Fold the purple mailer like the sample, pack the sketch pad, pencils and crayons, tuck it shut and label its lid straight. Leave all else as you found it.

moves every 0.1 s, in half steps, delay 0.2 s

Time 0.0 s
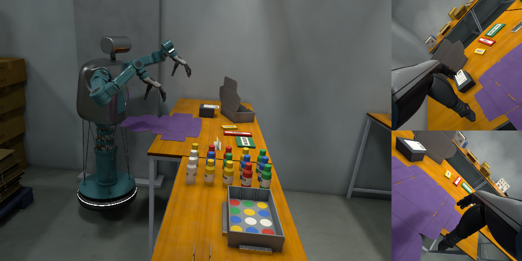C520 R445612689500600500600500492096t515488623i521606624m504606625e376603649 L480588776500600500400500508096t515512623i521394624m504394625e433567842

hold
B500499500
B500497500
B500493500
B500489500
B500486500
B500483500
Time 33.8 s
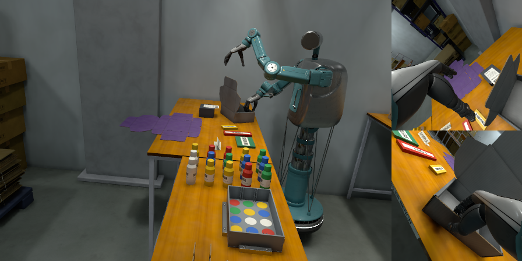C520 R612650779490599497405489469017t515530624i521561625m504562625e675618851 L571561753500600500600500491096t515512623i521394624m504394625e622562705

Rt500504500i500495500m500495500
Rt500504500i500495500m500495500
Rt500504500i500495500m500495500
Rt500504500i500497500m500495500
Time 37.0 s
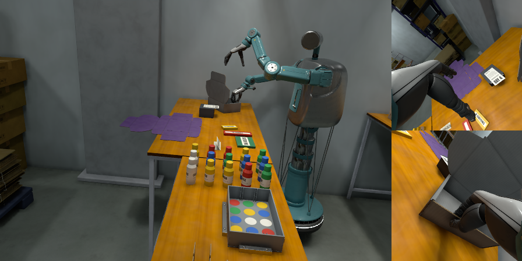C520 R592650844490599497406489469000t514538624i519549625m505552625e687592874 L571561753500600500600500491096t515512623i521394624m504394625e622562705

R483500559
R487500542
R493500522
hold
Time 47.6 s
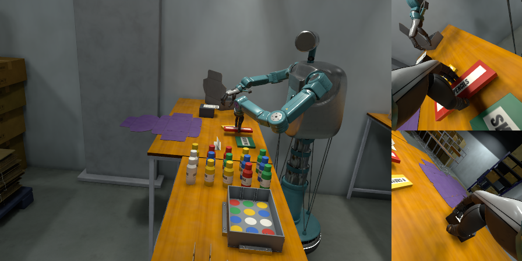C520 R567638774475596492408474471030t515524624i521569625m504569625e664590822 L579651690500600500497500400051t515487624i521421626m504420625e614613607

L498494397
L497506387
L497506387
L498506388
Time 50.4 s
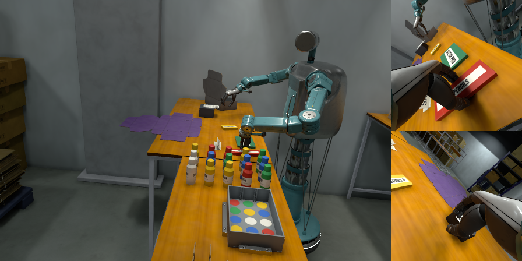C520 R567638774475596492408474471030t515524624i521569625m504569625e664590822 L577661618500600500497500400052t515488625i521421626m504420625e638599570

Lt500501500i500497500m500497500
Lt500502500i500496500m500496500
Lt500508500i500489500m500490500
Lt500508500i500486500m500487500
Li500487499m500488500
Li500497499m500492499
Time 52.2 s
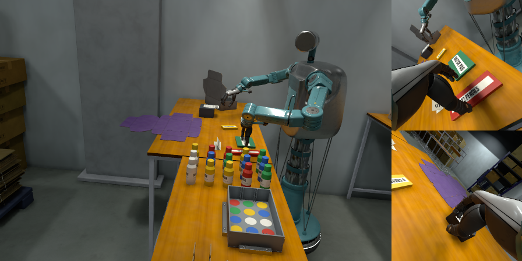C520 R567638774475597492408474471030t515524624i521569625m504569625e664590822 L578646618500600500497500400075t515498625i521409625m504408625e639593567

L492498586500494500500
L491498606500494500500m500497500
L491498606500492500500
L491496606500492500500
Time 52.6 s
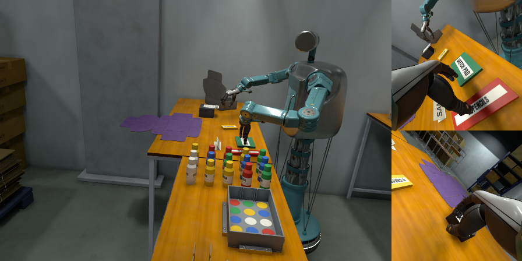C520 R567638774475597492408474471030t515524624i521569625m504569625e664590822 L576646629500600500499500400081t515502625i521405625m504406625e636596570

L492496604501492501500
L492498604501492501500e458522552
L491498603500492500500
L491498603500492500500
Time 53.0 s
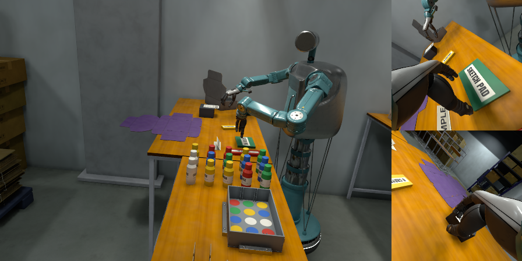C520 R567638774475597492408474471030t515524624i521569625m504569625e664590822 L574645652500600500505500400082t515502625i521405625m504405625e627603580

L492498604501494501500
L492496604501494501500
L491496603500492500500
L491498603500492500500
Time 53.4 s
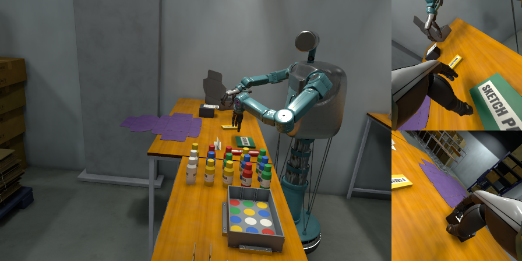C520 R567638774475597492408474471030t515524624i521569625m504569625e664590822 L573645674500600500510500401082t515502625i521405625m504405625e618607594

L492498604501492501500
L492496604501492501500
L492496604501492501500
L491498603501492501500
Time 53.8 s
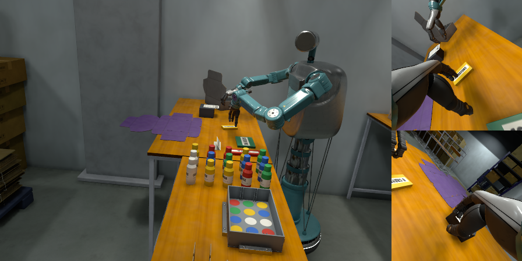C520 R567638774475597492408474471030t515524624i521569625m504569625e664590822 L571644697500600500516500401082t515502625i521405625m504405625e610609611

L492498596501494501500
L496498561
hold
hold
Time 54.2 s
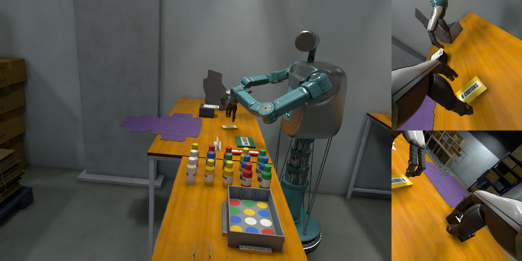C520 R567638774475597492408474471030t515524624i521569625m504569625e664590822 L569644717500600500521500402082t515502625i521405625m504405625e606608630

hold
L500534500500498500500
L499566501
L500574500
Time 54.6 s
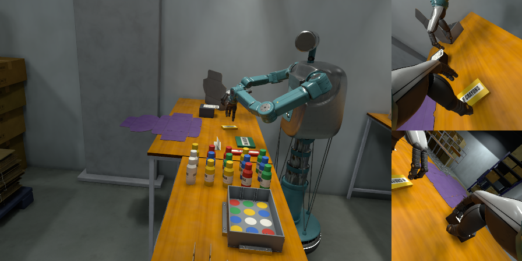C520 R567638774475596492408474471030t515524624i521569625m504569625e664590822 L569644718500600500521500402082t515502625i521405625m504405625e606608633

L500562500
L501546501
L500528500
L500514500
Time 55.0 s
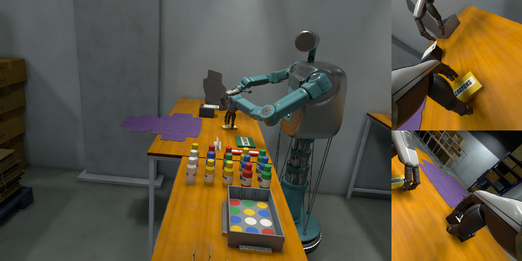C520 R567638774475597492408474471030t515524624i521569625m504569625e664590822 L569659718500600500522500402082t515502625i521405625m504405625e609613634

hold
hold
Lt500498500i500503500m500503500
Lt500492500i500509500m500509500
Lt500489500i500513500m500512500
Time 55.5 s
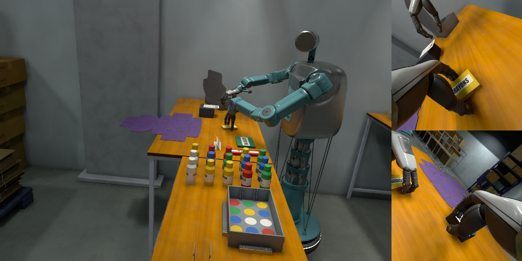C520 R567638774475596492408474471030t515524624i521569625m504569625e664590822 L569661719500600500522500402082t515502625i521405625m504405625e610614634

L500502497t500489500i500513500m500512500
Lt500489500i500511500m500512500
Lt500490500i500505500m500505500
Lt500491500i500505500m500505500
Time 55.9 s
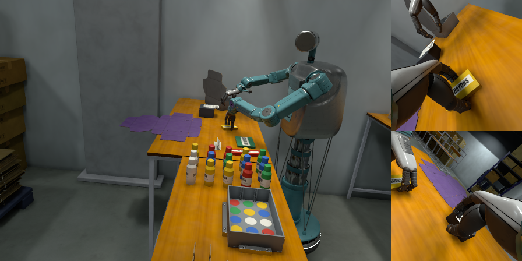C520 R567638774475596492408474471030t515524624i521569625m504569625e664590822 L569661718500600500522500402059t515492625i521419625m504417625e610614634

Lt500499500i500502500m499500500
Lt500496500i500505500m500502500
Lt501492499i500507499m500503499
Lt500491499
Lt500489499i499508499m500505499
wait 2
L499476499t501489499i500508499
L499446499
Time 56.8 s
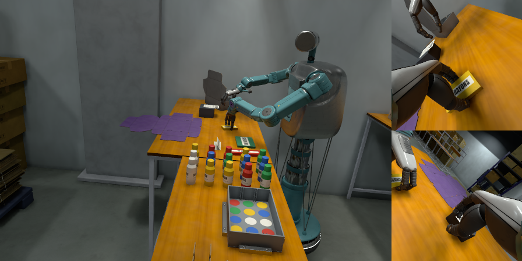C520 R567638774475596492408474471030t515524624i521569625m504569625e664590822 L569661719500600500522500402052t515489624i521423625m504422625e610614634

L499414501
L506404497e475464487
L528438474
L553486449
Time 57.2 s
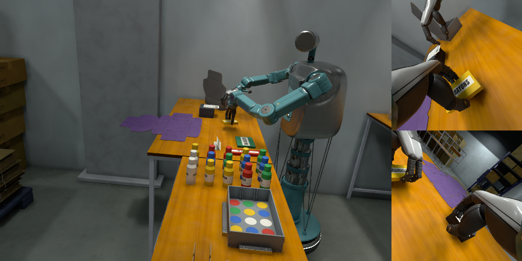C520 R567638774475596492408474471030t515524624i521569625m504569625e664590822 L569648718500600500522500402052t515489624i521423625m504422625e608611633

L568510435
L570512434
L567512437
L562512441
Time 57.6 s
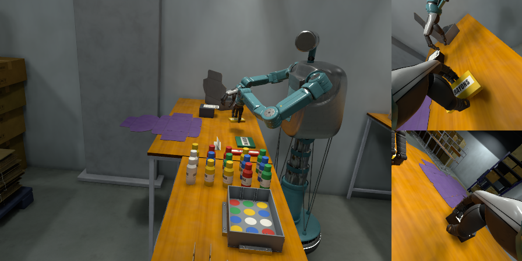C520 R567638774475596492408474471030t515524624i521569625m504569625e664590822 L580644708499600500522500402052t515489624i521423625m504422625e609612621

L540508461
hold
hold
hold
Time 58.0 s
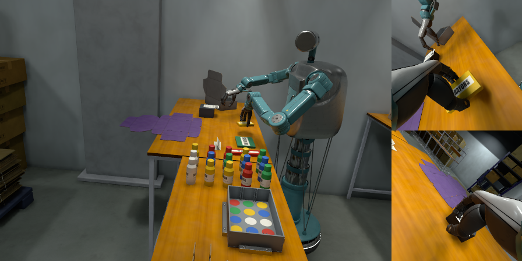C520 R568638774475596492408474471030t515524624i521569625m504569625e664590822 L591646698499600500522500402052t515489624i521423625m504422625e616615608

L500500500
hold
L500524500
L500568500
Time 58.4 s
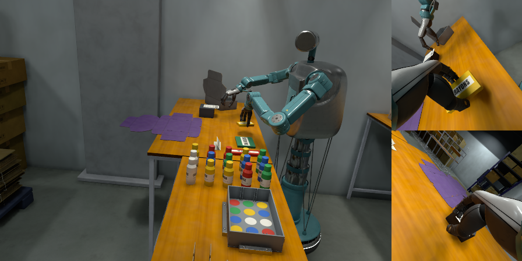C520 R567638774475597492408474471030t515524624i521569625m504569625e664590822 L590646698500600500522500402052t515489624i521423625m504422625e616615608

L500584500
L500562500
L500530500
hold
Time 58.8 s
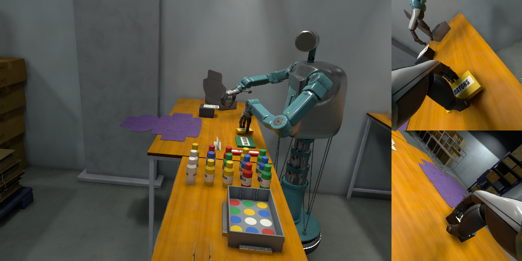C520 R567638774475597492408474471030t515524624i521569625m504569625e664590822 L590659698500600500522500402052t515489624i521423625m504422625e620619608

L500502500
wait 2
Lt500494500i500504500m500502500
Lt500499500i500500501m500500501
Lt500501500i500499500m500499500
Lt500501500i500498500m500498500
Lt500502500i500497500m500497500
Lt500502500i500496500m500496500
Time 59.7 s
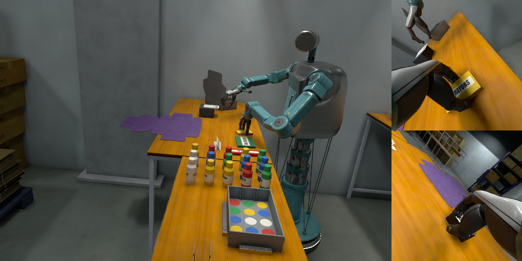C520 R567638774475596492408474471030t515524624i521569625m504569625e664590822 L590661698500600500522500402054t515491624i521423625m504422625e621620608

Lt500508500i500487500m500488500
Lt500506500i500484500m500487500
Lt500503500i500485499m500488500
Lt500499500i500494499m500492500
Li500502500
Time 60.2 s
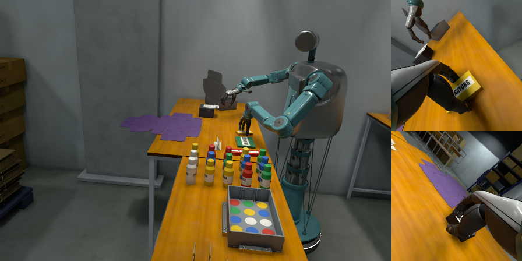C520 R567638774475596492408474471030t515524624i521569625m504569625e664590822 L590661698500600500522500402071t515498624i521411626m504412625e621620608

Li500505501
L500490500m500499500
L500472500i500502500
L500448500m500503500
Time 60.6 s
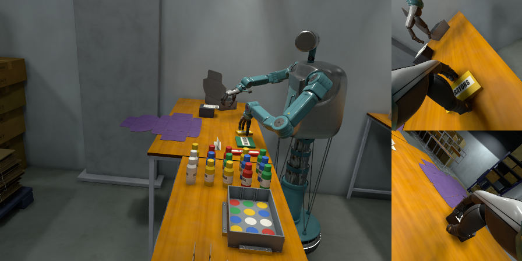C520 R567638774475596492408474471030t515524624i521569625m504569625e664590822 L590661698500600500522500402075t515497624i521408625m504405625e621620608

L500424500m500504500
L500430500m500504500
L500464500
hold
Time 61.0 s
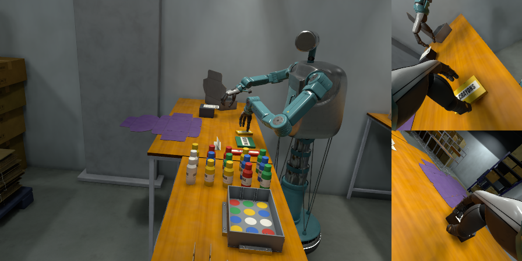C520 R567638774475596492408474471030t515524624i521569625m504569625e664590822 L590651698500600500522500402073t515497624i521410625m504407625e618617608

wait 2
Li499499500m500501500
Lt500504500i498495500m500512498
Lt500509500i496490500m500532484
Lt500513499i495489499m502543461
